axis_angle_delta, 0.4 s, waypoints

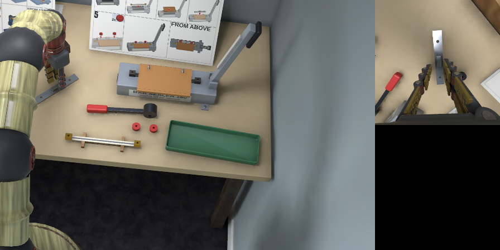R 687 -219 51, 0 1 -100, 93 38 0, 30. Camera -391 -116 1665, 44 -24 -86, -30 -95 11

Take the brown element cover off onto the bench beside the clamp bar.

position: -3.1 -12.3 4.2; rotation: -0.01 -0.03 -1.00 16.4; gripper: 7.0
